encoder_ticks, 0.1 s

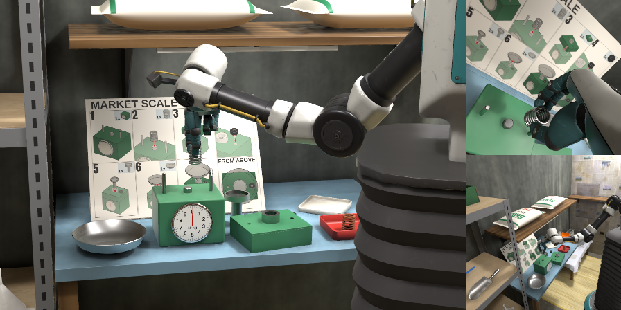R joints 32 13 73 -21 -88 60, 554 -416 200, -1 0 -100, 37 -93 0, 21, tips 15 27 124, 24 63 125, 6 63 125, -10 42 56, -22 42 51. Torso joints 433. Base. Camera 62 1148 620, 24 -94 -26, -97 -25 1
2417,2198,2876,1811,1050,2734,21,15,27,124,24,63,125,6,63,125,-10,42,56,-22,42,51,433,0,0,2048

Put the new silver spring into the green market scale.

2430,2168,2825,1779,1085,2756,6,16,46,118,22,52,122,6,54,121,-10,43,56,-21,41,51,433,0,0,2048
